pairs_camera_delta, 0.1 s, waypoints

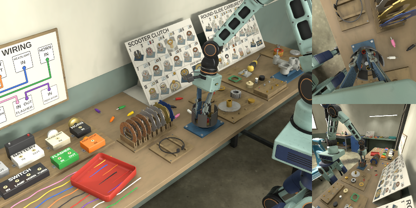R 178 44 1597, -11 90 42, -68 -38 63, 18. Base. Camera 1778, -2 -85 -53

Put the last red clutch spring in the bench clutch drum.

position x=+0 y=+1 z=+1 rotation rx=+0.0 ry=+0.1 rz=+0.1 | base forward=+1 left=+0 turn_left=+0.0
